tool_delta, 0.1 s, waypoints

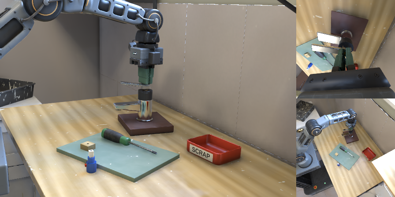R -3 235 1165, -2 100 -1, 77 2 64, 6. Camera 1244, 1 25 97, 100 -2 0

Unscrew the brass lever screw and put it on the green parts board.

R499500501500500398494
